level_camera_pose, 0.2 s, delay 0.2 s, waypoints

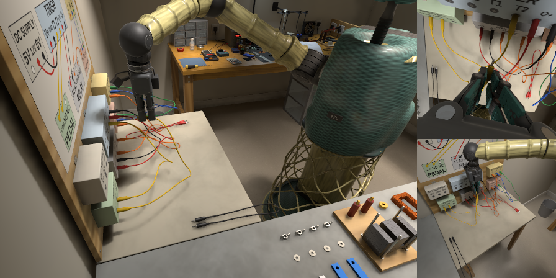R -188 420 678, 0 100 0, -18 0 98, 10. Base. Camera 676, 2 61 80, 100 -3 0
R453605419500600500482500598010 B500500500

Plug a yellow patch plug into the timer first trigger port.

R440612413499600500472500596000
